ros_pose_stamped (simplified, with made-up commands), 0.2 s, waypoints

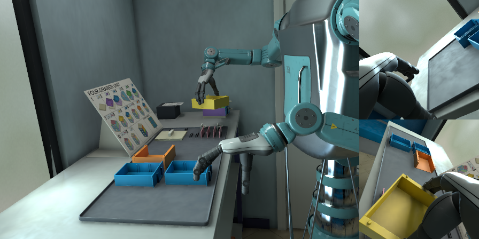R 352 -452 951, -16 14 -98, 66 75 0, 96, tips 15 -17 121, 22 110 121, 5 110 125. L 388 243 882, 42 0 -91, -91 0 -42, 96, tips 15 12 123, 21 -106 124, 4 -106 125. Base. Camera 445 857 1184, 4 -97 -23, -100 -2 -9
right_pose: {position: {x: 0.3519, y: -0.4520, z: 0.9511}, orientation: {x: -0.349, y: -0.931, z: -0.038, w: 0.098}}
right_gripper: {position: 0.0960}
right_thumb: {thumb_x: 0.0150, thumb_y: -0.0167, thumb_z: 0.1211}
right_index: {index_x: 0.0219, index_y: 0.1099, index_z: 0.1213}
right_middle: {middle_x: 0.0049, middle_y: 0.1097, middle_z: 0.1245}
left_pose: {position: {x: 0.3881, y: 0.2432, z: 0.8824}, orientation: {x: -0.691, y: 0.690, z: -0.151, w: 0.153}}
left_gripper: {position: 0.0960}
left_thumb: {thumb_x: 0.0152, thumb_y: 0.0120, thumb_z: 0.1231}
left_index: {index_x: 0.0212, index_y: -0.1057, index_z: 0.1242}
left_middle: {middle_x: 0.0041, middle_y: -0.1062, middle_z: 0.1253}
base: {forward: 0.0000, left: 0.0000, turn_left: 0.000}

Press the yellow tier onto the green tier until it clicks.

right_pose: {position: {x: 0.3385, y: -0.5033, z: 0.9677}, orientation: {x: -0.550, y: -0.829, z: -0.056, w: 0.088}}
right_thumb: {thumb_x: 0.0116, thumb_y: 0.0152, thumb_z: 0.1242}
right_index: {index_x: 0.0204, index_y: 0.0759, index_z: 0.1261}
right_middle: {middle_x: 0.0045, middle_y: 0.0823, middle_z: 0.1263}
left_pose: {position: {x: 0.3881, y: 0.2430, z: 0.8831}, orientation: {x: -0.692, y: 0.691, z: -0.148, w: 0.150}}
